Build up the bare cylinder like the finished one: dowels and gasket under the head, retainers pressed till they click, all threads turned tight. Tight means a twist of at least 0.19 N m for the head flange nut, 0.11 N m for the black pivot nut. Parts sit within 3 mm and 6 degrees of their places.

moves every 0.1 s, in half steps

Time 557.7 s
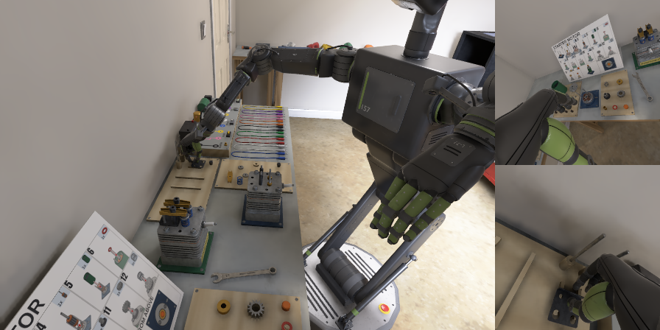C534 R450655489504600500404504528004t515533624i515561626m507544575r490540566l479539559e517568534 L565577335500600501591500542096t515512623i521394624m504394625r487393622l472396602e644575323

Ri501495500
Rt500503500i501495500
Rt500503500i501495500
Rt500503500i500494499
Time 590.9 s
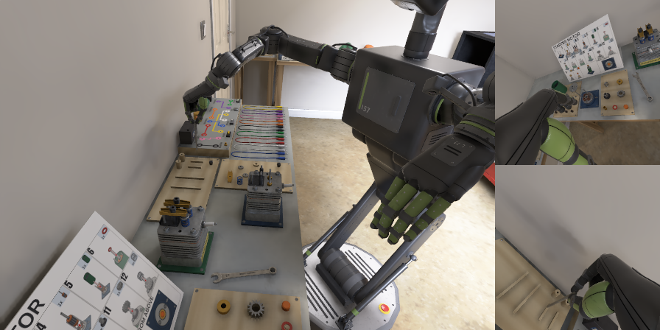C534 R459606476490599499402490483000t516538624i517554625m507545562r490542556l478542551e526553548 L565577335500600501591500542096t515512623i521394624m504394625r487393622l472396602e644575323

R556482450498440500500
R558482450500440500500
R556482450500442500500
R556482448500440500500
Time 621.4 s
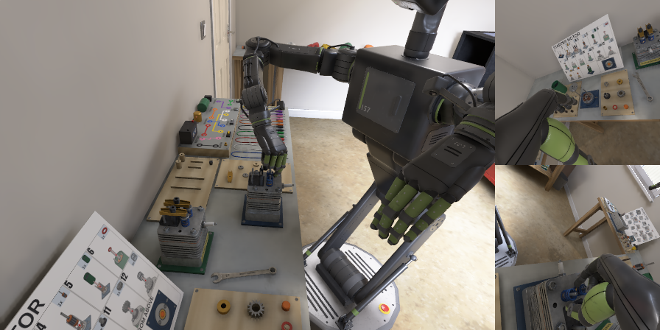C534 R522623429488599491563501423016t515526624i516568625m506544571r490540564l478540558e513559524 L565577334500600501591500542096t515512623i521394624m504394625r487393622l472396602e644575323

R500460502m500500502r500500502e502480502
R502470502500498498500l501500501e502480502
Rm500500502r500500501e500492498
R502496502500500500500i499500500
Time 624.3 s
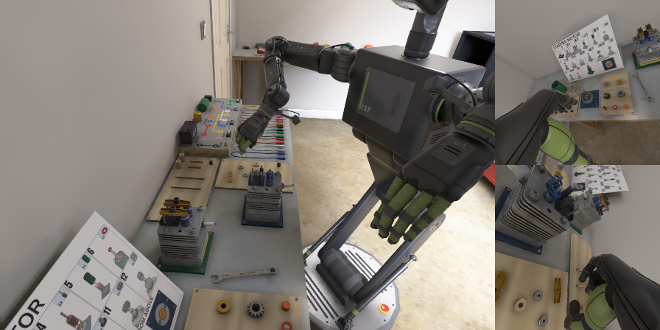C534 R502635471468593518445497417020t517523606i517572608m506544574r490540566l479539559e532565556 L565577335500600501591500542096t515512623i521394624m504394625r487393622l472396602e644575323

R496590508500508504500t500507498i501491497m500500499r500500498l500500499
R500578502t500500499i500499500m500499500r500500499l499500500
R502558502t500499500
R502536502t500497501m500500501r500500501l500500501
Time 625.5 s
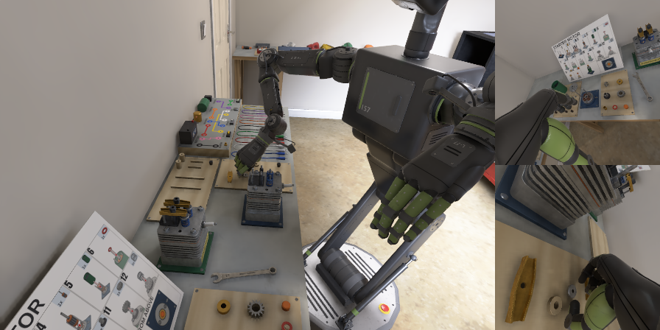C534 R502659472468593519442496419018t517524606i517570608m506544575r490540566l479539560e527574549 L565577335500600501591500542096t515512623i521394624m504394625r487393622l472396602e644575323

R502512500
hold
R502498502
hold
Rt501505500i501495500
hold
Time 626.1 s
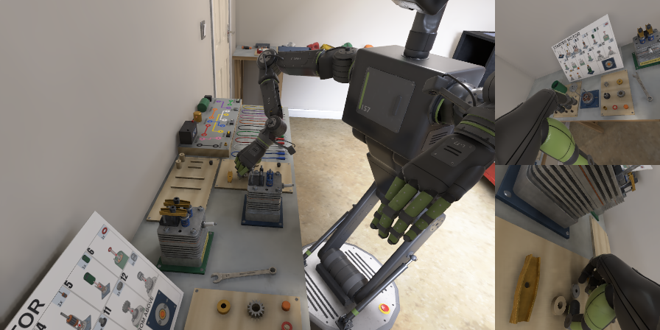C534 R502660472468593519442496419017t517525606i517569608m506544575r490540566l479539560e527575548 L565577335500600501591500542096t515512623i521394624m504394625r487393622l472396602e644575323

Ri500495500
Rt500502500i500495500
Ri500495500
Rt500502500i501495500
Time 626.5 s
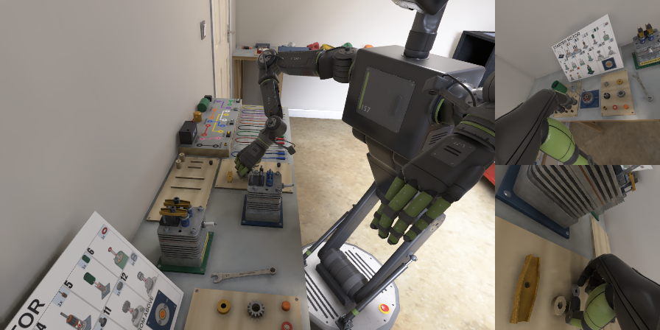C534 R502660472468593519442496419009t517529606i518562608m506544575r490540566l479539560e527575548 L565577335500600501591500542096t515512623i521394624m504394625r487393622l472396602e644575323

Ri500497500
Rt500501499i500498499m500500499r500500499l500500499
Rt501504498i501496497m500500497r500500497l501500498
Rt500505497i501494496l501500497
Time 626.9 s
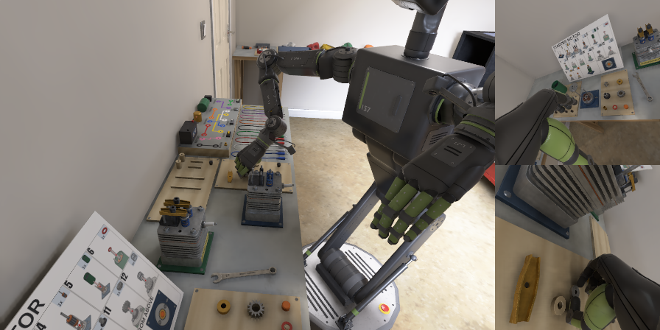C534 R502660472468593519442496419009t518529607i518562608m506544573r490540565l479539559e527575548 L565577335500600501591500542096t515512623i521394624m504394625r487393622l472396602e644575323

Rm500500497r500500497
Rt500506497i501492496m500500497r500500497l501500497
Rm500500497r500500497
R500494500m500500497r500500497l501501498
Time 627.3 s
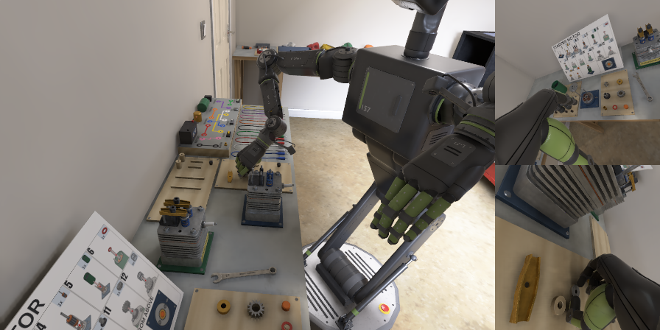C534 R502660472468593519442496419008t518530607i518562608m506544569r490540561l479539555e527575548 L565577335500600501591500542096t515512623i521394624m504394625r487393622l472396602e644575323

R500488500m500500497r500500497l500500498
R500482500
R502480502m500500497r500501497l500500498
R502478502
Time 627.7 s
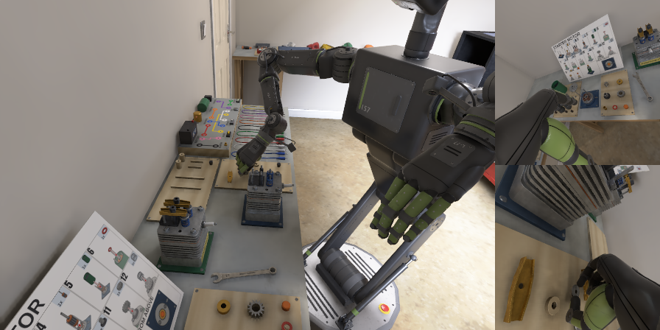C534 R502657472468593519442496419008t518530607i518562608m506544566r491540558l479539553e527574549 L565577335500600501591500542096t515512623i521394624m504394625r487393622l472396602e644575323

R502476502m500500497
Rm500501498r499501499l500501499
R502494500
hold
Rr500502499l500501499
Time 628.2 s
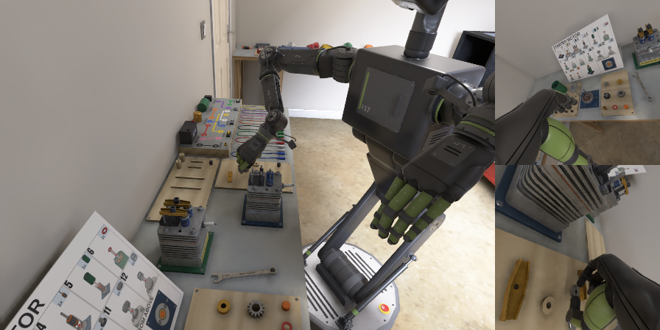C534 R502655472468593519442496419009t518530607i518562608m506545563r490541557l479540552e528573550 L565577335500600501591500542096t515512623i521394624m504394625r487393622l472396602e644575323

R500496502
R500484502
R502468502e502482504
R502452500
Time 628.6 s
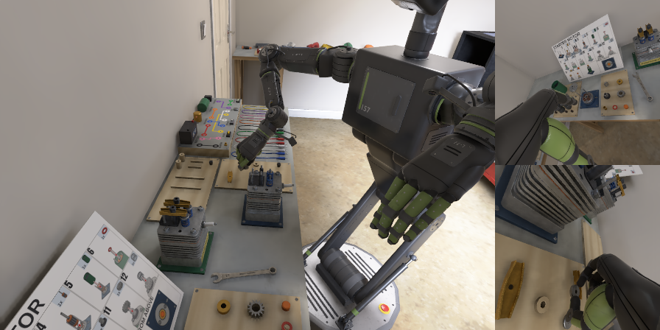C534 R502650472468593519442496419009t518530607i518562608m506545563r490543556l478541551e528571551 L565577335500600501591500542096t515512623i521394624m504394625r487393622l472396602e644575323

R504440494500502500500
R509428480
R513422466502504500500
R518428449502506500500
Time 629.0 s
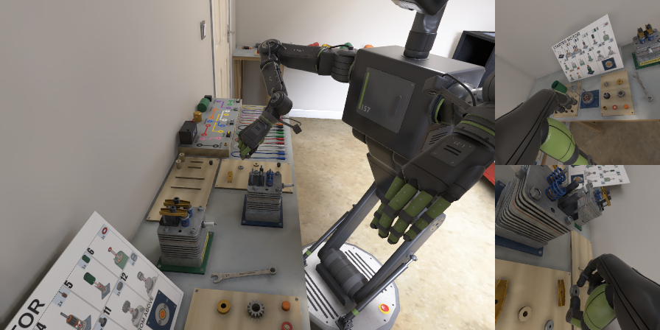C534 R504635466468593520440496420009t518530607i518562608m506545563r490543556l478541551e527566551 L565577335500600501591500542096t515512623i521394624m504394625r487393622l472396602e644575323

R524440435500506500500e448476430
R528448425500506498500e445472410
R529452419500506498500e447476398
R531458421500508500500e455480391
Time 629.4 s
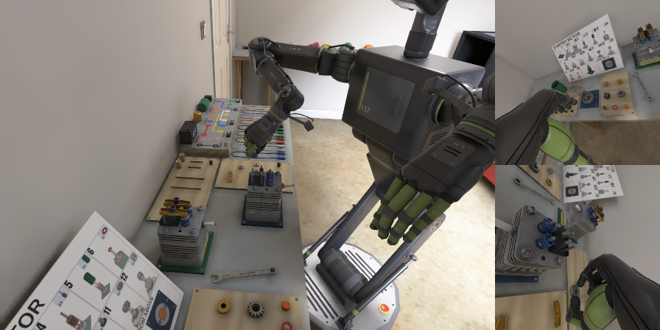C534 R510624450470593521436497423009t518530607i518562608m506545563r490543556l478541551e516561532 L565577334500600501591500542096t515512623i521394624m504394625r487393622l472396602e644575323

R531458419500508500500
R531458419500508500500
R531458421500508500500
R530462423500506500500e493476396
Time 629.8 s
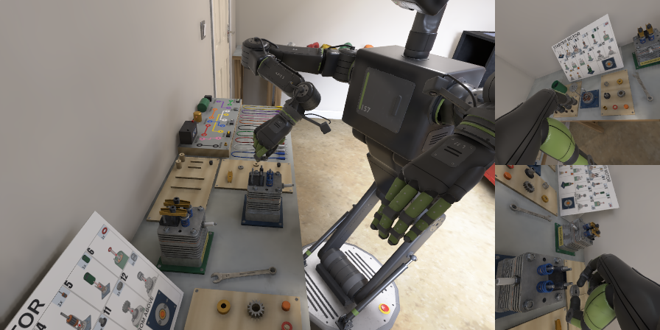C534 R517615432472593523432498427009t518530607i518562608m506545563r490543556l478541551e510557508 L565577334500600501591500542096t515512623i521394624m504394625r487393622l472396602e644575323

R526470429500506498500
R519500453
R509534480500502500500
R502542496
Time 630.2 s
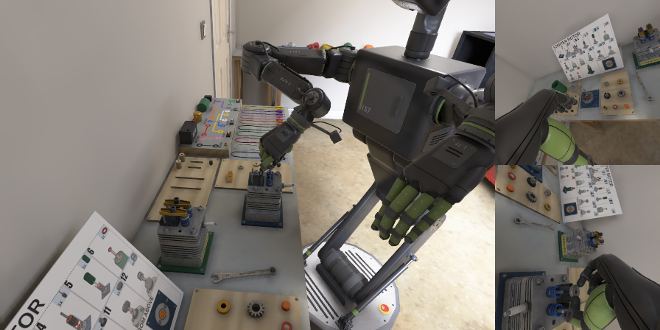C534 R520618422473593525430499429009t518530607i518562608m506545563r490543556l478541551e509557493 L565577334500600501591500542096t515512623i521394624m504394625r487393622l472396602e644575323

R500532502
R500516502
hold
hold
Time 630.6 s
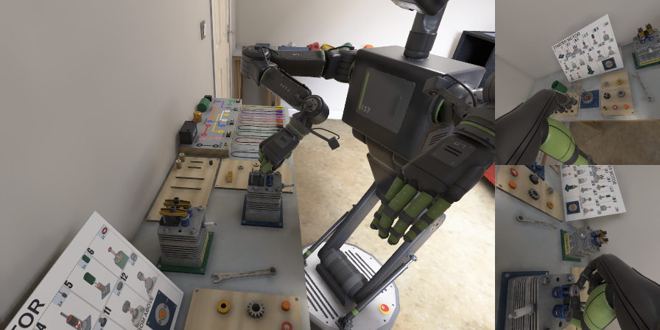C534 R520621422473593524430498429009t518530607i518562608m506545563r490543556l478541551e509560493 L565577334500600501591500542096t515512623i521394624m504394625r487393622l472396602e644575323

hold
hold
hold
R500498506
hold
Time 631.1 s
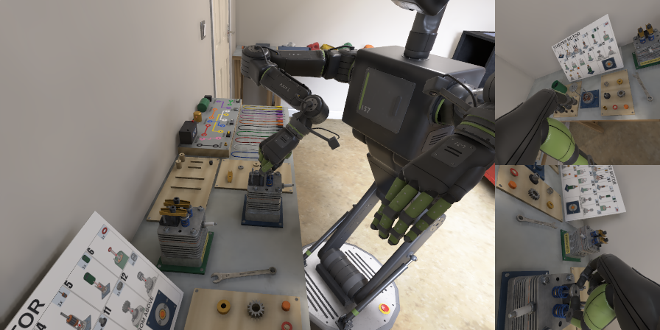C534 R520621423473593524430498429009t518530607i518562608m506545563r490543556l478541551e509560493 L565577334500600501591500542096t515512623i521394624m504394625r487393622l472396602e644575323

hold
hold
R502502502
R502506502
R502508502
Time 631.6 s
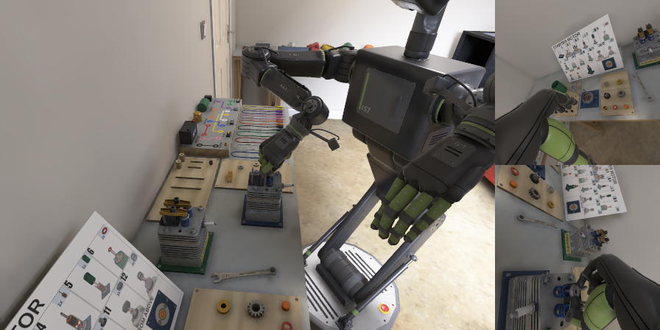C534 R520622423473593524430498429009t518530607i518562608m506545563r490543556l478541551e509560493 L565577334500600501591500542096t515512623i521394624m504394625r487393622l472396602e644575323

R502508502498500500500
R502508502
R500508502
R502510502
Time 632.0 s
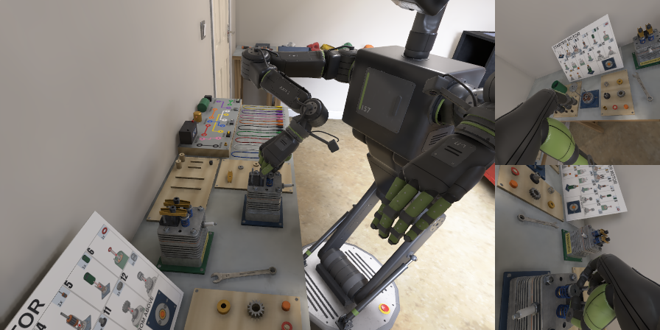C534 R520623423473593523430497429008t518531606i518562608m506545563r490543556l478541551e509562493 L565577335500600501591500542096t515512623i521394624m504394625r487393622l472396602e644575323

R502514502
hold
hold
R502500502
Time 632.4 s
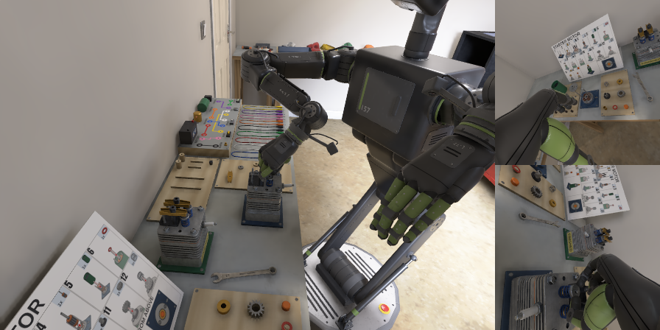C534 R520626423473593524430498429008t517531607i518562608m506545563r490543556l478541551e509563493 L565577334500600501591500542096t515512623i521394624m504394625r487393622l472396602e644575323

hold
Rt500508496i502490495
Rt502516491i504482490m500500501r500499502l500500501
Rt503524485i506475483r500499501
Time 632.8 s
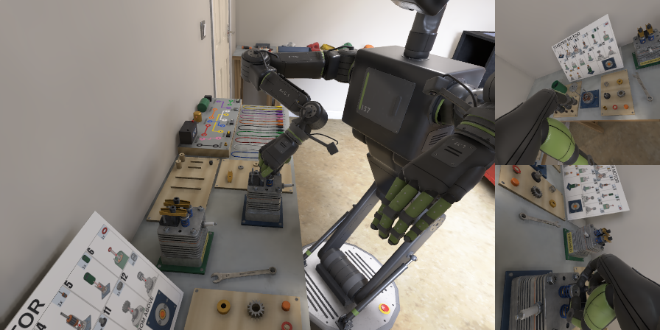C534 R520626423473593524430498429008t517531607i518562608m506545564r490543557l478541551e509563493 L565577334500600501591500542096t515512623i521394624m504394625r487393622l472396602e644575323

R502502502t503526484i506474482
R502506502t503527483i506474481m500500499r500501499e500498496
R502510504l500501499
R502514504t504527482
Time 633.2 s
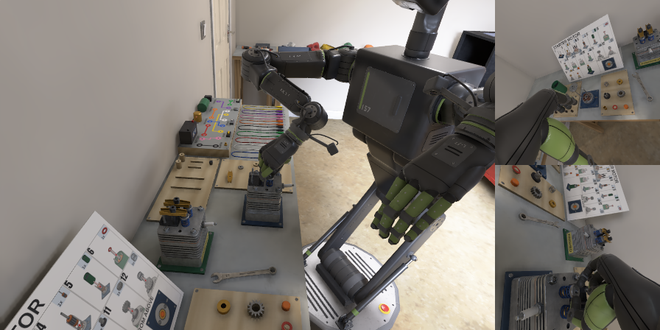C534 R520626422473593523430497429007t516531607i518562608m506545563r490543556l478542551e509562492 L565577335500600501591500542096t515512623i521394624m504394625r487393622l472396602e644575323

R502518504
R502522504
R502526504
R500528504
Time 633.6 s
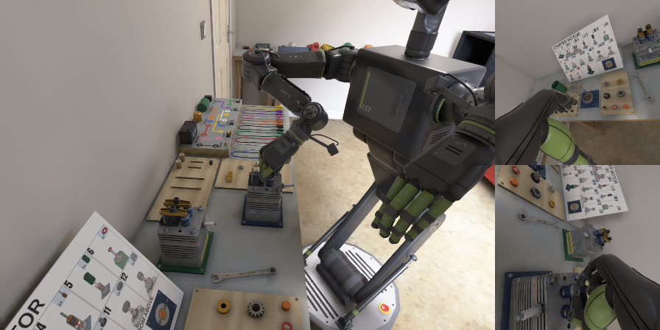C534 R520626423472593523430496429007t516531606i518562608m506545563r490543556l478542551e509563492 L566577335500600501591500542096t515512623i521394624m504394625r487393622l472396602e644575323

R500528502
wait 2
R500528502
hold
R500522502
R502516502
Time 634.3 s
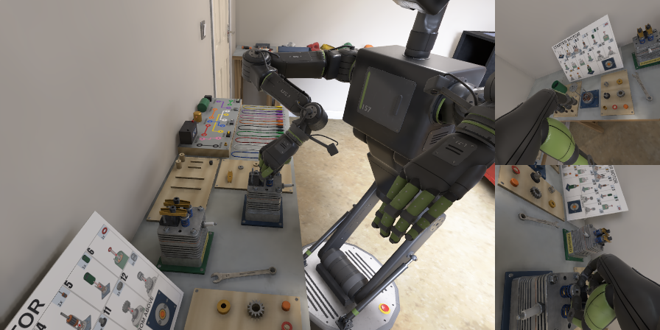C534 R520626423472593522430496429007t516531606i518563608m506545563r490543556l478542551e509563493 L566577335500600501591500542096t515512623i521394624m504394625r487393622l472396602e644575323

R502508502
R502500502
R502496502
R502494502
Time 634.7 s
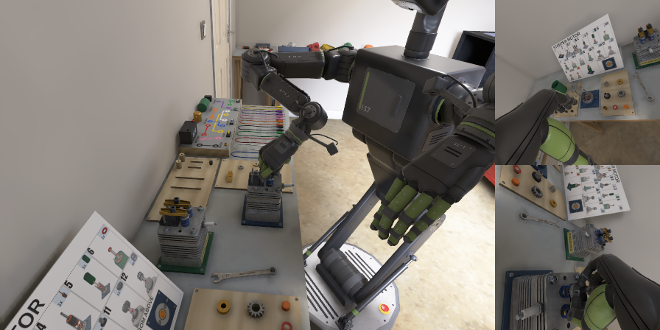C534 R520626423473593524430498429007t516531607i518562608m506545563r490543556l478542551e509563493 L565577334500600501591500542096t515512623i521394624m504394625r487393622l472396602e644575323

R502494502
R502494502
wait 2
Rt502515492i503485492
Rt500500499i500499500
Rt499498500i499502500
Rt499495500i499505500
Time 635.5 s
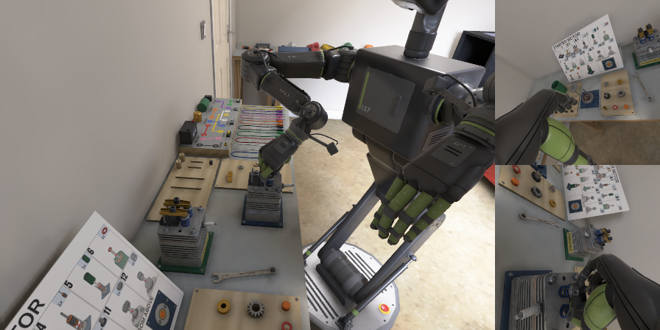C534 R520625423473593524430498429008t517531607i518562609m506545563r490543556l478542551e509563492 L565577334500600501591500542096t515512623i521394624m504394625r487393622l472396602e644575323

Rt499491501i498510499m500499503r500499502l500499501
Rt500494500i499507499m500500506r500498506l501498505
Rt500497499m500500506r500499504l500499503
Rm500500506r500497504l501498506
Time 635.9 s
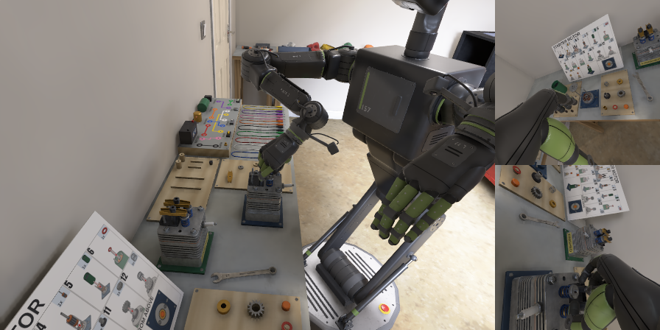C534 R520625422473593524430498429019t516523608i517570608m506544568r490542561l478540554e509562492 L565577334500600501591500542096t515512623i521394624m504394625r487393622l472396602e644575323

Rm500499505r500498504
Rm500499504r500499505
R502490502m500500503l500500502
R502476502
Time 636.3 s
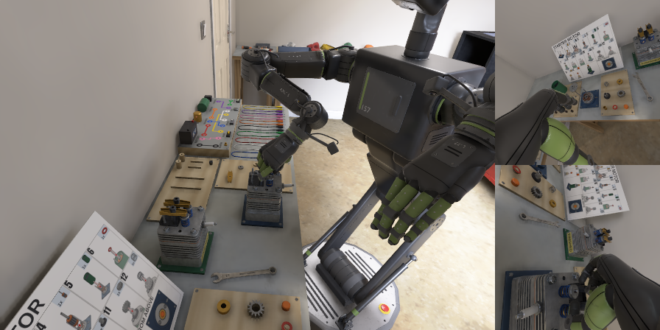C534 R520625422473593524430498429019t516523607i517570608m506543573r490540565l479539558e509562492 L565577334500600501591500542096t515512623i521394624m504394625r487393622l472396602e644575323

R500460504l500500501e500470504
R500448506
R495454522500486498500
R484480553500464496500
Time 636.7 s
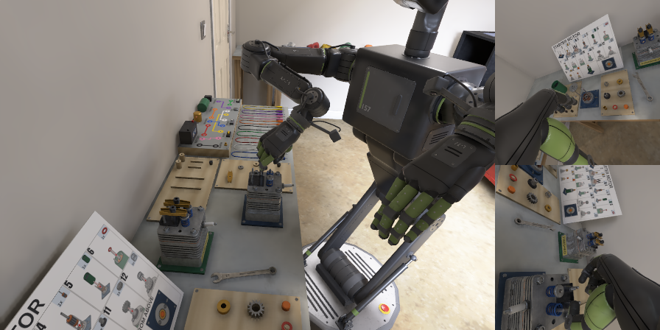C534 R520616424472593523433498426019t516523607i517570608m506544574r490540566l479539559e509556497 L565577334500600501591500542096t515512623i521394624m504394625r487393622l472396602e644575323

R473504579500448496500
R469524593500438496500
R471534595498436494500
R471536593498436494500e577508658
